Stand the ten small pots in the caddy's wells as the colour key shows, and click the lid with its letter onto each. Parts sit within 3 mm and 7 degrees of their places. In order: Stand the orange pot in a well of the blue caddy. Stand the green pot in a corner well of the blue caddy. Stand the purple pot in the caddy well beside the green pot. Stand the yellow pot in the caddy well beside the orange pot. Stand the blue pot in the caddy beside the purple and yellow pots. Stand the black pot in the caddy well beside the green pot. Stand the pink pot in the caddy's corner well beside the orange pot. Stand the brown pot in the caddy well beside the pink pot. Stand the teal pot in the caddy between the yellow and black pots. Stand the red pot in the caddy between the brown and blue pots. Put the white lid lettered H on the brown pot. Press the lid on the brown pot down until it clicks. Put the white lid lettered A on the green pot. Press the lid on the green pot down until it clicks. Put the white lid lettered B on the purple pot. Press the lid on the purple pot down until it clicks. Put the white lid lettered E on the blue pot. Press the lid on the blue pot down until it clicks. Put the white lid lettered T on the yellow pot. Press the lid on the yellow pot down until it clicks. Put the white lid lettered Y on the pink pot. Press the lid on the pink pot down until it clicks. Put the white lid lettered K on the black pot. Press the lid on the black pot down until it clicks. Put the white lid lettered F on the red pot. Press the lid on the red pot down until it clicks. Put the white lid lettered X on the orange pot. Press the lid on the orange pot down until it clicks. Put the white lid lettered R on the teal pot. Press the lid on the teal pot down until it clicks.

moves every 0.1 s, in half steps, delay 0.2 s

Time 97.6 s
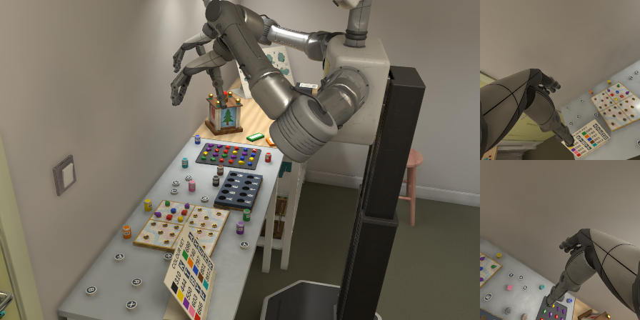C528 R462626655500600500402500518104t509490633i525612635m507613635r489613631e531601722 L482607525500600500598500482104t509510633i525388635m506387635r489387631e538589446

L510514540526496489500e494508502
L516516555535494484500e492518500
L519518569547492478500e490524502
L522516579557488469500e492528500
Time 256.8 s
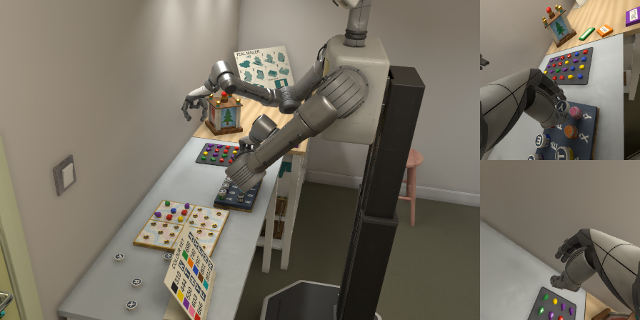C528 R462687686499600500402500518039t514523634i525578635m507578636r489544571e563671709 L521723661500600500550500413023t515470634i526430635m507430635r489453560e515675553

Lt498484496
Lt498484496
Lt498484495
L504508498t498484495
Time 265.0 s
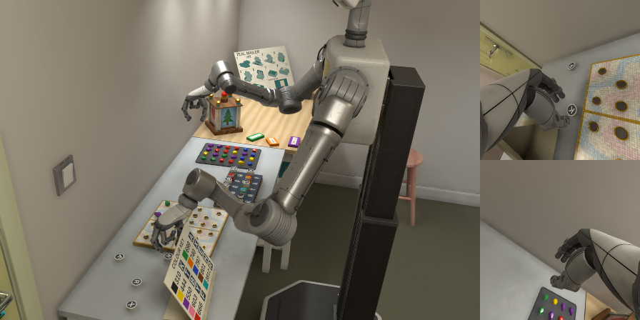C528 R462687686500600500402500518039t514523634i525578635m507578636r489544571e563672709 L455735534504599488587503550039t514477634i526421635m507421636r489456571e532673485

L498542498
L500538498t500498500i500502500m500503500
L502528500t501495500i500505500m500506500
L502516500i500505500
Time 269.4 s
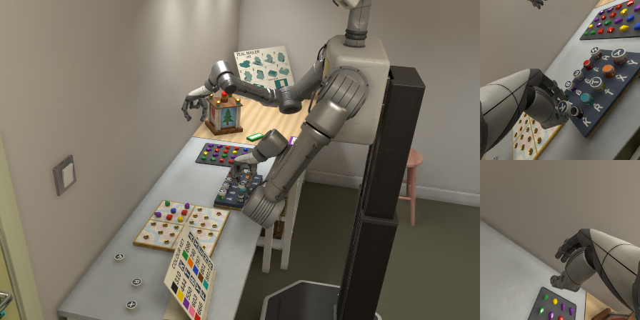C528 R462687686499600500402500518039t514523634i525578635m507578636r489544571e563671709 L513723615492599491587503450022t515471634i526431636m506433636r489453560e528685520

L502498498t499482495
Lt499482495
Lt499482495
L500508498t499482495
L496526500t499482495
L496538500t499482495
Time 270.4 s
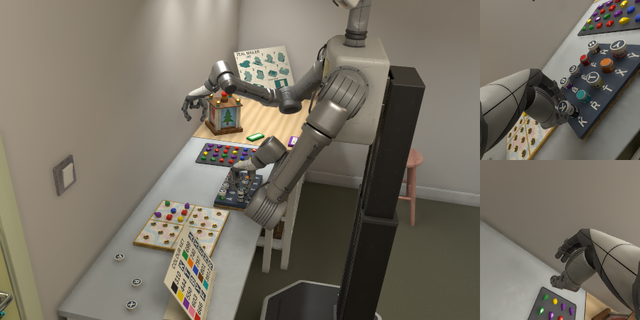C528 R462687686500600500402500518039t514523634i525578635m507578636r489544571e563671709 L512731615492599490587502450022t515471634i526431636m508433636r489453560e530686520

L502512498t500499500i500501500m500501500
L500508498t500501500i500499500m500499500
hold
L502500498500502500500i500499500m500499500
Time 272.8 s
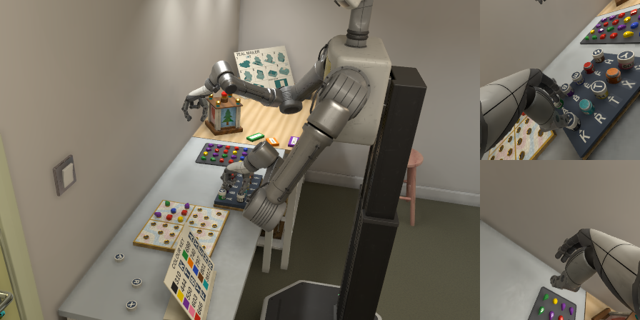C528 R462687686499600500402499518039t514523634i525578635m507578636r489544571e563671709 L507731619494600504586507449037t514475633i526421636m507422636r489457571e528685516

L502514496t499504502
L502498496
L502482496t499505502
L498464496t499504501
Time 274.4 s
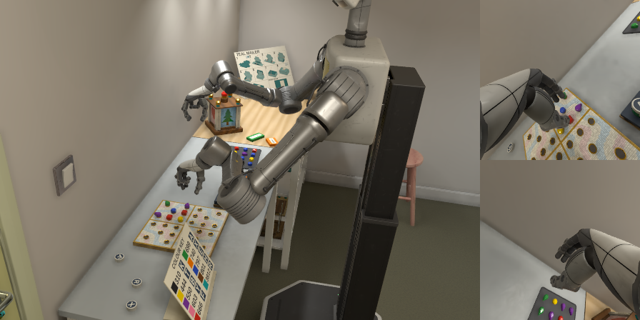C528 R462687686499600500402499518039t514523634i525578635m507578636r489544571e563671710 L466719597495600502586505449039t514477634i526421636m507422636r489457571e512664497

L420504421
L426504417498498500500
L430504413498498500500
L436504409498500498500e491456468
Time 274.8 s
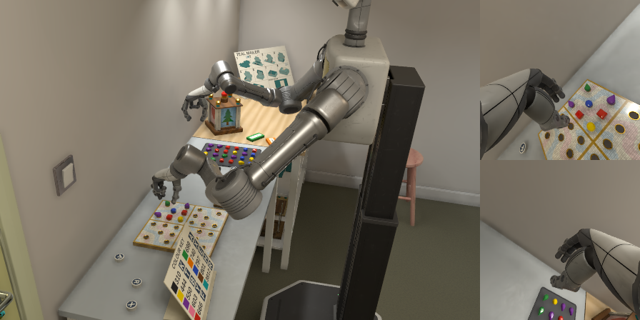C528 R462687686499600500402499518039t514523634i525578635m507578636r489544571e564671709 L445721580497600502586503449039t514477634i526421636m507422636r489457571e509655489

L442504404e491454470
L444504402
L448506400500500498500
L450512402
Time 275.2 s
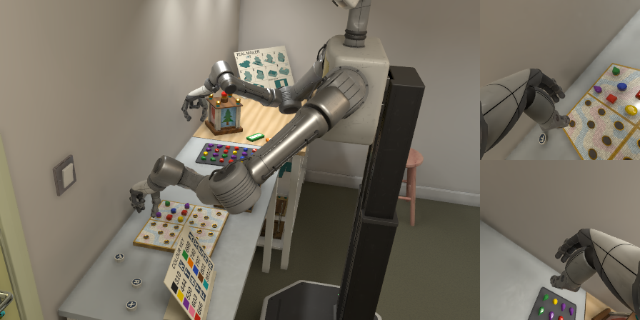C528 R462687686499600500402500518039t514523634i525578635m507578636r489544571e564672710 L432722562499600501586502449039t514477634i526421636m507422636r489457571e507646482

L450522406498500500500
L454534414
L465542433
L478544453498498500500
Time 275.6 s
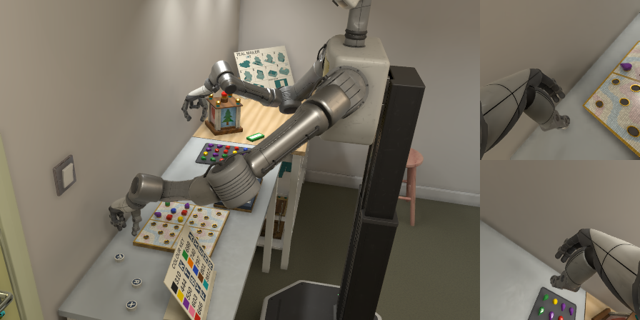C528 R462687686499600500402499518039t514523634i525578635m507578636r489544571e564671709 L420725541500600501586501449039t514477634i526421636m507422636r489457571e506639478

L489532474
L496518490
L500508498
L502502498500500500500
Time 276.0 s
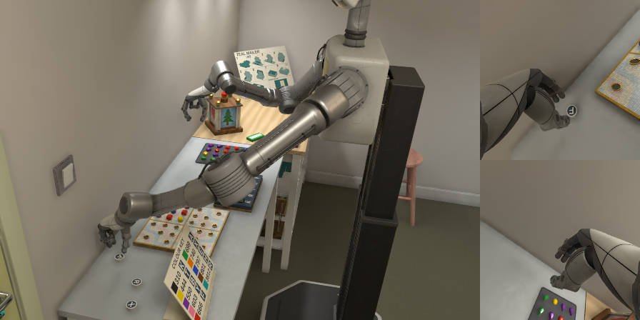C528 R461687686500600500402500518039t514523634i525578635m507578636r489544571e564671709 L414734530500600500586500450039t514477634i526421636m507422636r489457571e504639481

L504500500
hold
hold
hold
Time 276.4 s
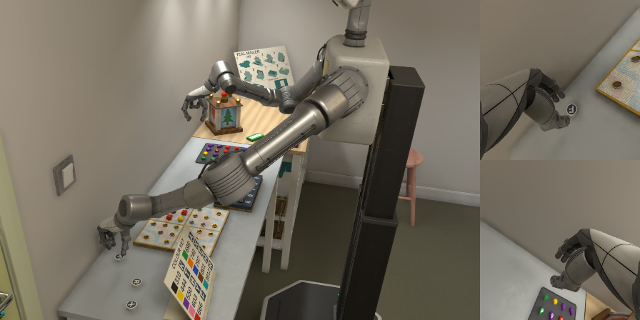C528 R462687686500600500402499518039t514523634i525578635m507578636r489544571e564671709 L414736529500600500586500450039t514477634i526421636m507422636r489457571e503640482

hold
hold
L504496502
hold
L504498502
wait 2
L502514506
L502532510
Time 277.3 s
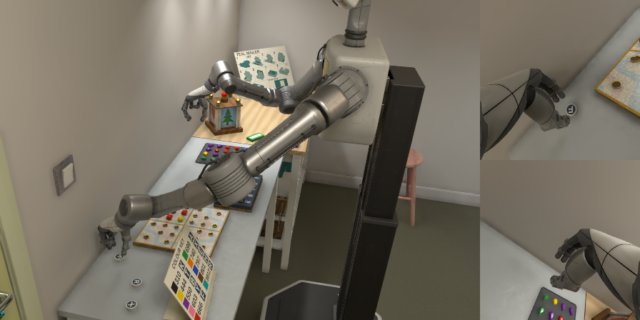C528 R462687686500600500402500518039t514523634i525578635m507578636r489544571e564671709 L414736530500600500586500450039t514477634i526421636m507422636r489457571e504640482

L502540510
L502536506t500498500i500503500m500503500
L504526504t501494500i500506500m500506500
L504516500i500506500
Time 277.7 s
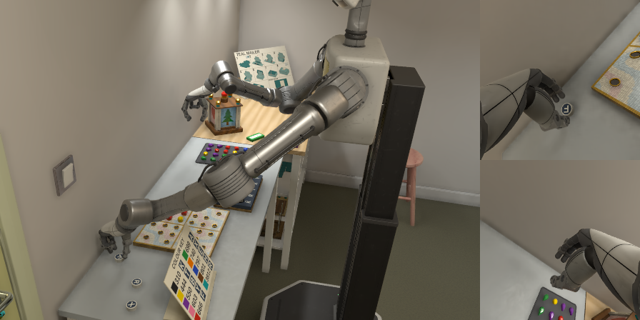C528 R462687686500600500402500518039t514523634i525578635m507578636r489544571e564671709 L414742531500600500586500450039t514477634i526421636m507422636r489457571e503644486

L504506500t501495500i500506500m500506500
Lt501495500i500506500m500506500
Lt500498500i500506500m500506500
L504500500t500497499i499502499m499502499
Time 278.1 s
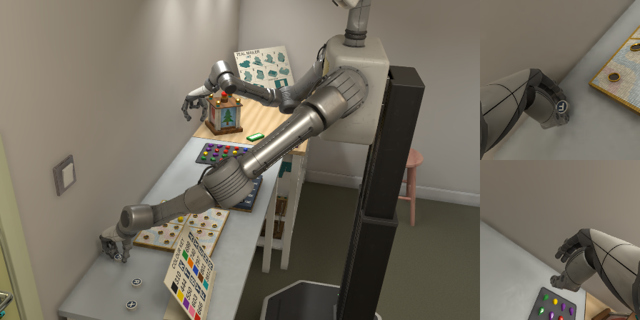C528 R462687686499600500402499518039t514523634i525578635m507578636r489544571e564671709 L414746531500600500586500450027t515472634i526428636m507428636r489457571e503647489

Lt501489497i499504498m499504498r500500498
Lt502482495i499506498m499506497r500500497
Lt502481495i499508498m500508497r500500497
Lt501482495i499509498r500500497
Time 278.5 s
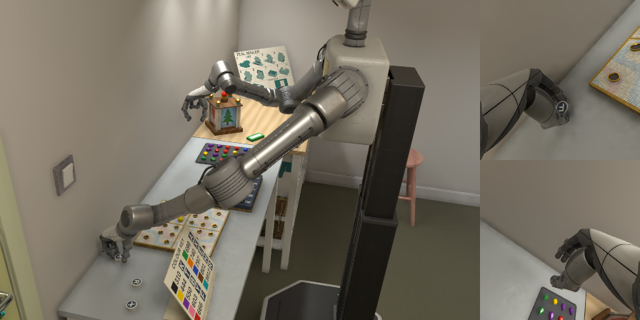C528 R462687686500600500402500518039t514523634i525578635m507578636r489544571e564671709 L414746531500600500586500450025t515472634i526431635m507430636r489457571e503647489

L504496500t501482495r500500497
L504482500t501482495r500500497
L506462504t501482495r500499497
L517442519t501482495r500499497e501474472
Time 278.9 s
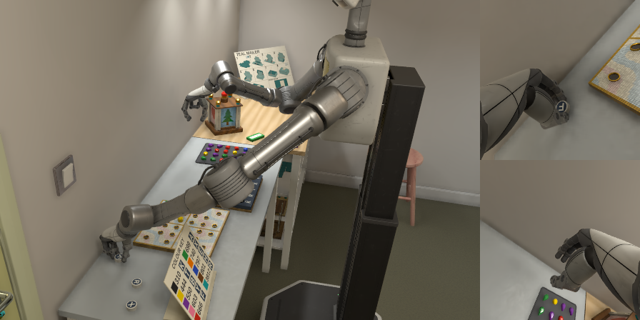C528 R462687686500600500402500518039t514523634i525578635m507578636r489544571e564671709 L414746531500600500586500450023t515470634i526431636m507430635r489457567e503647488

L530432539500502500500t501482495r500499497
L547442562t501482495r500499497
L560462581500502500500t501483495
L566478591500504500500t501483495r500499499
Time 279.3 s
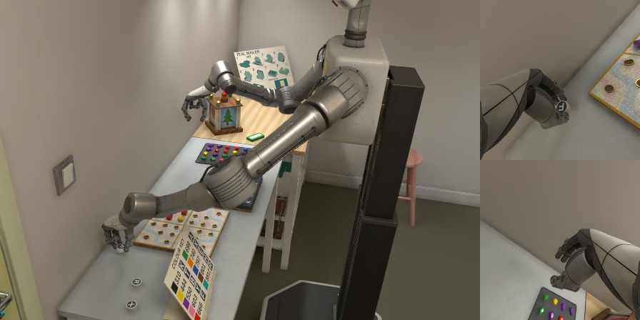C528 R462687686500600500402500518039t514523634i525578635m507578636r489544571e564672710 L417735535500600500586500449023t515470634i527431636m507430635r489455563e505642482

L568486595t501483495r500499499
L570490595502504498500t501483495
L568488593502506500500t501483495i498509497e501528524
L568488591500506500500t501483495e497526528
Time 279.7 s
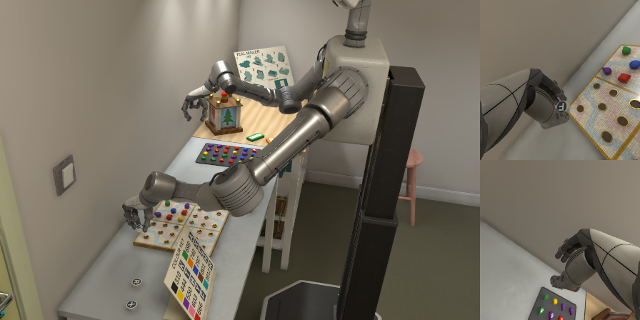C528 R462687686500600500402500518039t514523634i525578635m507578636r489544571e564672710 L430730553500600499585500448023t515470634i527431636m507430635r489454561e509647480

L568488593500506500500t501483495e496530536
L568490593t501483495e496532540
L568490591500504498500t501483495
L568488591500506498500t501483495
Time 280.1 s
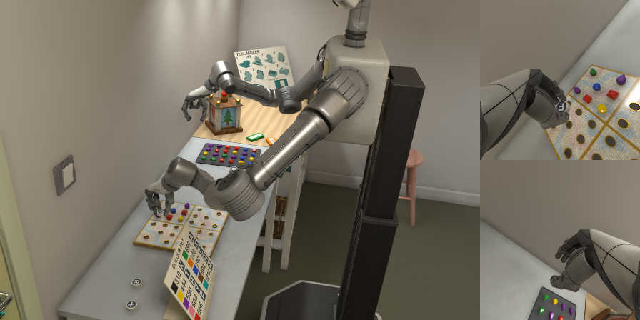C528 R462687686500600500402500518039t514523634i525578635m507578636r489544571e563672710 L444727573499600500583500444023t515470634i526431635m507430635r489454560e510654486

L568488591t501483495
L568490591500504500500t501483495
L568488591500506500500t501483495e493530564
L566488591500506500500t501483495e493526568
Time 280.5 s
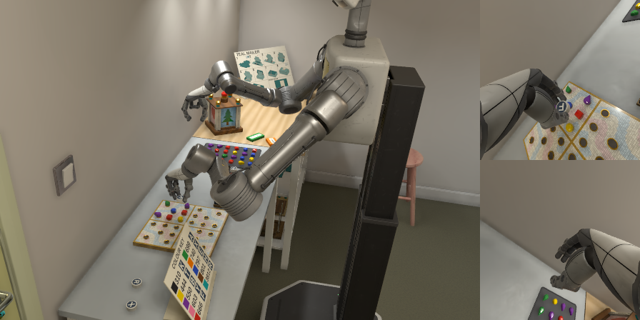C528 R462687686500600500402500518039t514523634i525578635m507578636r489544571e563672709 L459725593500600500581500442023t515470634i526432635m507430635r489454560e509661496

L566488591t500483495e495526574
L568488591502504500500t500483495e499524578
L568488591502506500500t500483495e502524580
L566488589500506500500t500483495e504522584
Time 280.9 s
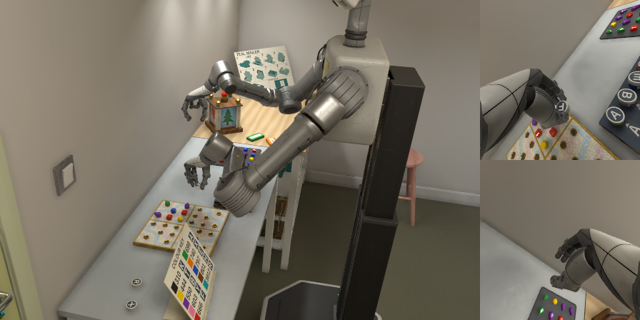C528 R462687686500600500402500518039t514523634i525578635m507578636r489544571e563672710 L473723613500600500579500439023t515470634i526432635m507430635r489454560e509668510

L568488589t500483495e506518588
L568490589500504500500t500483495
L564496585t500483495
L555502574t500483495
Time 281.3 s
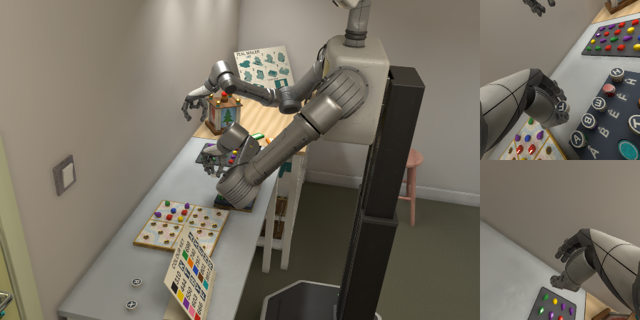C528 R462687686500600500402500518039t514523634i525578635m507578636r489544571e563672709 L485721631500600500577500437023t515470634i526432635m507430635r489454560e510673528

L545506558t500483495e517508561
L530508537t500483495
L517506519t500483495
L508504506t500483495
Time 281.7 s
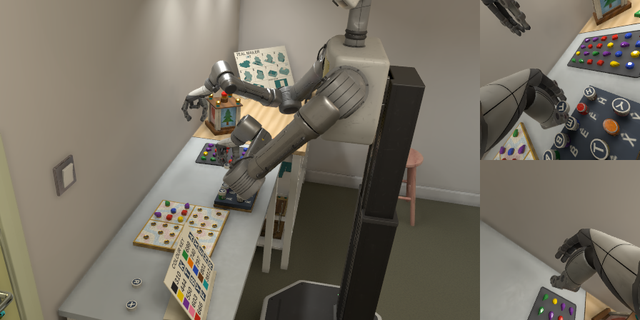C528 R462687686499600500402500518039t514523634i525578635m507578636r489544571e563672709 L498721649500600499576500436023t515470634i526432635m507430635r489454560e514676545

L506500502t500483495
Lt500483495
Lt500483495
Lt500483495
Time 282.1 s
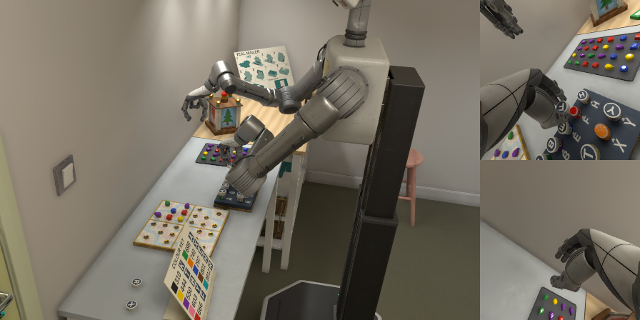C528 R462687686500600500402500518039t514523634i525578635m507578636r489544571e563672709 L501723653500600500576500436023t515470634i526432635m507430635r489454560e515677548

Lt500483495
Lt500483495
Lt500483495
Lt500483495
Lt500483495
L500500496t500483495
Lt499483495
L500498496t499483495
Lt499483495
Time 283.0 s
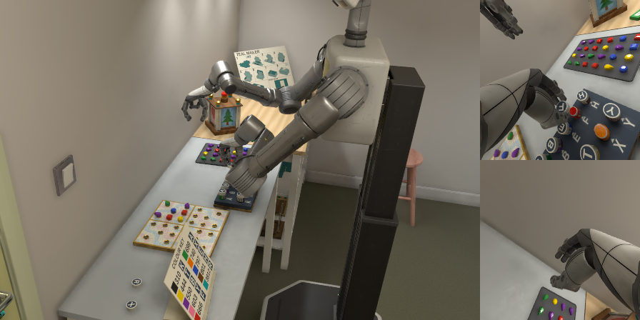C528 R462687686499600500402500518039t514523634i525578635m507578636r489544571e563672709 L501723653500600500576500436023t515470634i526432635m507430635r489454560e516677548

Lt499483495
Lt499483495
L504508500t499483495
L506526506t499483495
L506536506t499483495
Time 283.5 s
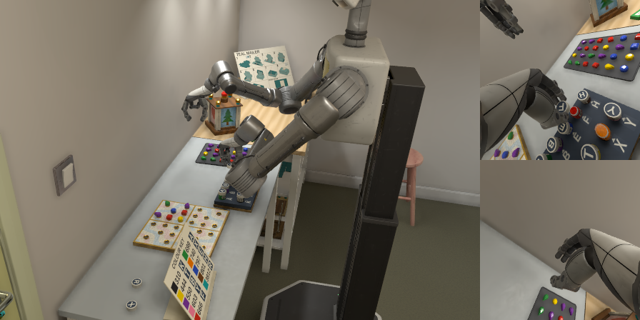C528 R462687686499600500402500518039t514523634i525578635m507578636r489544571e563672709 L501723653500600500576500436023t515470634i526432635m507430635r489454560e515677548

L504538504t499483495
L502532500t499483495
L502522498t499483495
L502516498t499491498i499504499m500504498
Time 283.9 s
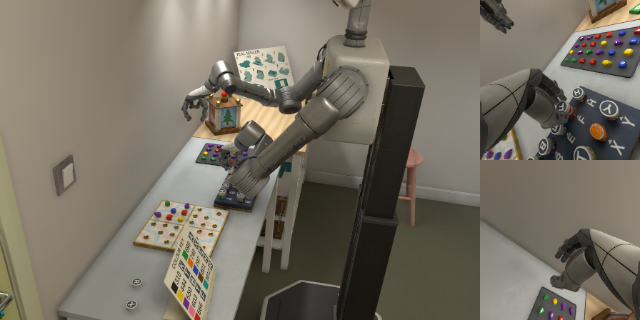C528 R462687686499600500402500518039t514523634i525578635m507578636r489544571e563672709 L502730654500600499576500436023t515470634i526432635m507430635r489454560e518679549

L502512498t500499500i500501500m500501500e496498500
L502508498t500501500i500499500m500499500e494496500
Le498498500
Lt500501500i500499500m500499500
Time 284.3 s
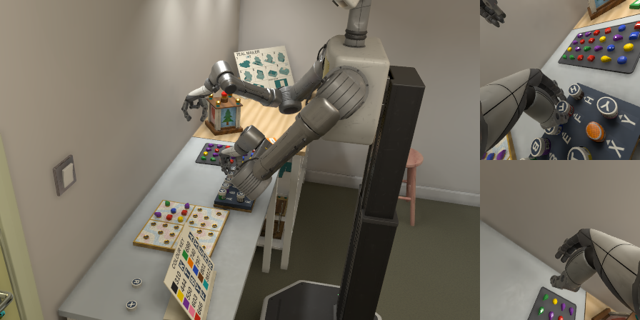C528 R462687686499600500402500518039t514523634i525578635m507578636r489544571e563672709 L502734654500600500576500436024t515471634i526431636m507430635r489454560e519679549

Li500499500m500499500
Lt499505500i500495500m500495500r500500501
L502496498t499506500i499491500m500493500r500502505
L502490498t499504500i499493500r500501506
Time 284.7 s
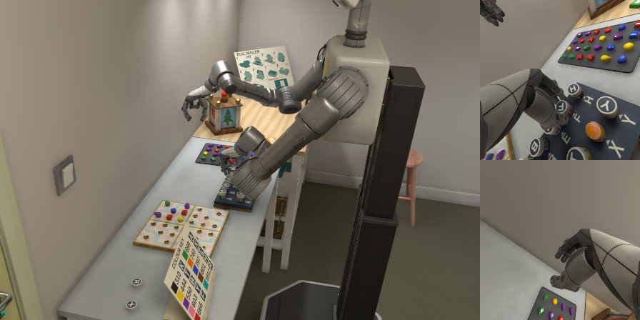C528 R462687686499600500402499518039t514523634i525578635m507578636r489544571e563672709 L502735654500600500576500436028t515473634i526429636m507428636r489454560e519679549

L500482498t500501500i499497500r500501506
L498474500502502502500r500501506
L492472506504502504500
L485478513506500506500r500501503
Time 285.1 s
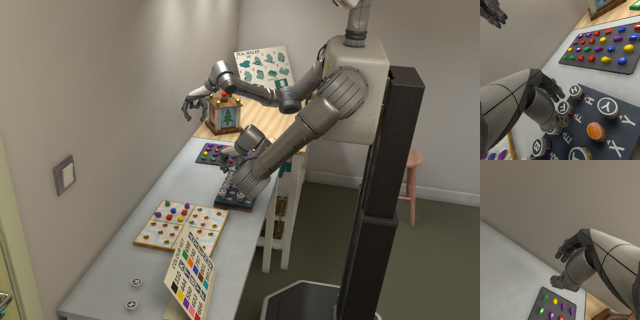C528 R462687686499600500402500518039t514523634i525578635m507578636r489544571e563672709 L502732654500600500576500435040t514477634i525421636m507421636r489455567e519679549

L481488517506500508500
L483500515506500508500
L488510511504500506500
L494518502
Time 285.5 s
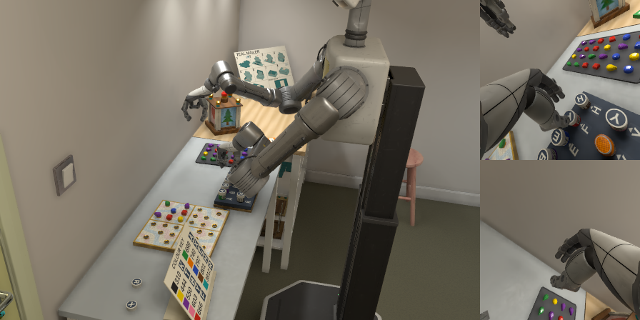C528 R462687686499600500402500518039t514523634i525578635m507578636r489544571e563672709 L499729657496600503576505435039t514477634i525421636m507421636r489457571e518678550

L498520498502500502500
L500524494
L500530494
hold
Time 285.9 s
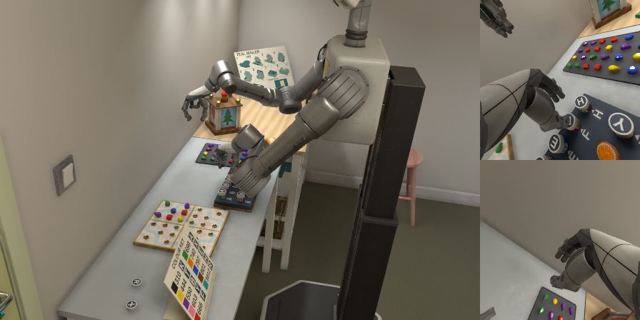C528 R462687686499600500402499518039t514523634i525578635m507578636r489544571e563671709 L497731659494600506576509435039t514477634i525421636m507421636r489457571e519678551

hold
L498528496
hold
L498524494t500502502
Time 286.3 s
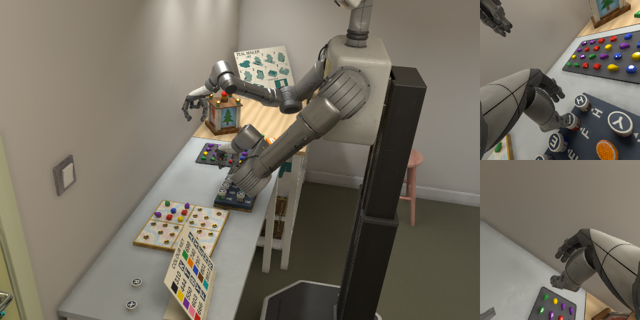C528 R462687686499600500402499518039t514523634i525578635m507578636r489544571e563671709 L497731659495600505575507435038t514476633i525421636m507421636r489457571e519678551

L498512494e500502494
L498498494
L492486490
L483476479502498504500
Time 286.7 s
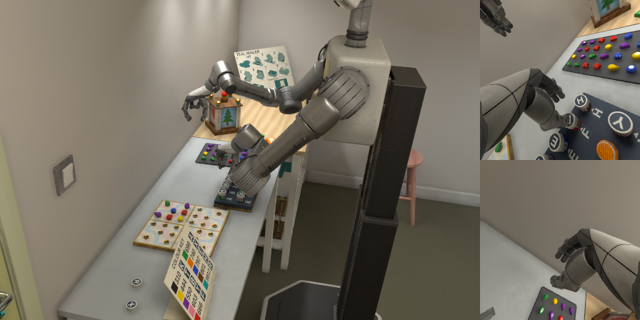C528 R462687686499600500402499518039t514523634i525578635m507578636r489544571e563672709 L497731659495600505576507435038t514476634i525421636m507421636r489457571e518678551

L464472458502494502500
L443480438502490500500t500499500e476486451
L429490429502482500500t500499499e478488447
L423498427500474500500e488494454
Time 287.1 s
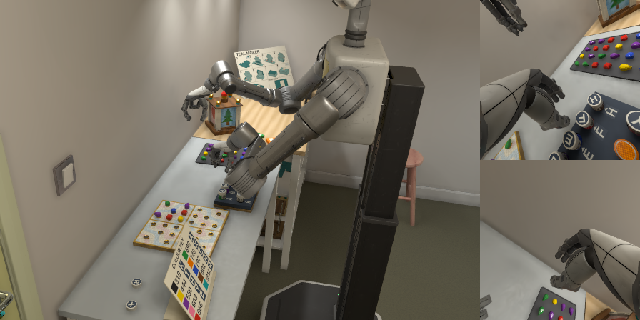C528 R462687686499600500402499518039t514523634i525578635m507578636r489544571e563672709 L492727655493600505577508437040t514478635i525421636m507421636r489457571e515677546

L427502431500468500500e498500466
L433502435500464500500e503502476
L437502437500462500500e505504484
L439500441500462500500e504502490
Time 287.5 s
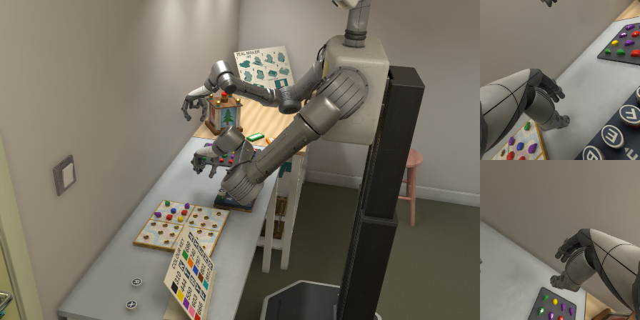C528 R461687686500600500402500518039t514523634i525578635m507578636r489544571e563672709 L474727638493600505589508454039t514477634i525421636m507421636r489457571e513676536

L439500441500462500500e502502492
L439502441500464500500e500500494
L441502441500464500500e500500496
L443500438500462500500e498498500
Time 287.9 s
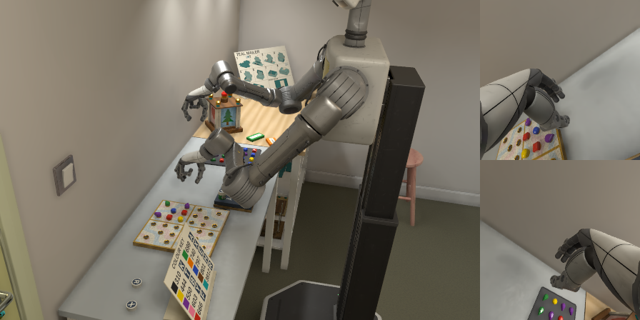C528 R462687686499600500402500518039t514523634i525578635m507578636r489544571e563672710 L460727625493600503598507481039t514477634i525421636m507421636r489457571e514676533

L445500436502462500500e498498500
L447500436502462500500e496496500
L449502432500462500500
L451502432500464500500
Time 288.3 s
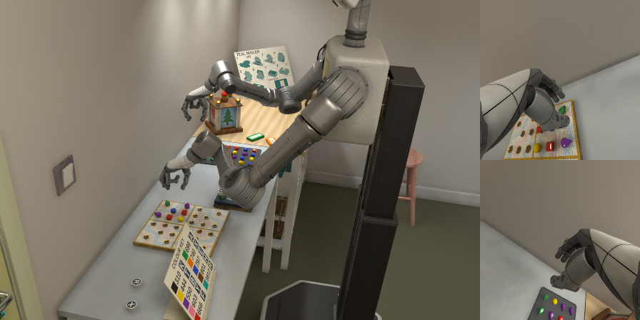C528 R462687686499600500402499518039t514523634i525578635m507578636r489544571e563672710 L448728612493600503599506509039t514477634i525421636m507421636r489457571e514676531

L455502428500464498500
L459500426500462498500
L463500424500462500500e492492496
L469502423500464500500e492492494
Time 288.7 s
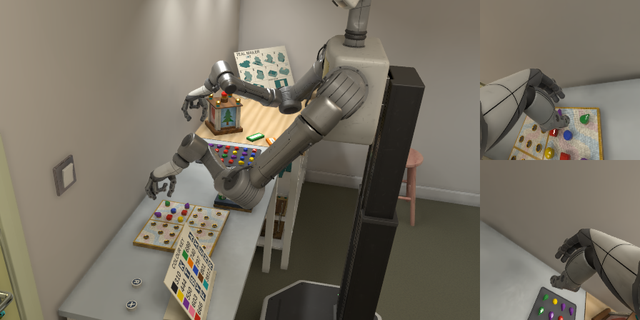C528 R462687686499600500402500518039t514523634i525578635m507578636r489544571e564672710 L438728599494600502594505533039t514477634i525421636m507421636r489457571e513676531

L470502421500464500500e494494494
L474502417500462500500e494494494
L478500417500462500500e494494492
L484500417500462498500
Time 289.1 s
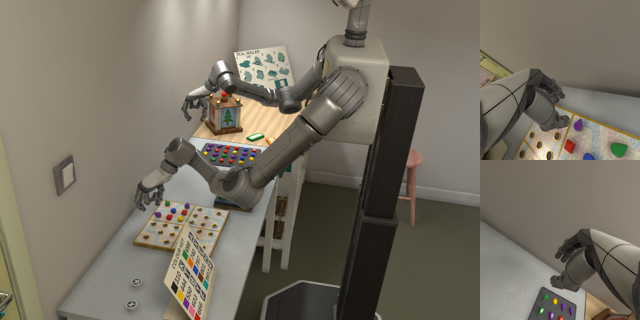C528 R462687686499600500402499518039t514523634i525578635m507578636r489544571e564671710 L430729580495600501580504560039t514477634i525421636m507421636r489457571e512675529

L488502416500464498500
L492502414500464500500
L498502414500462500500
L502502414500462498500
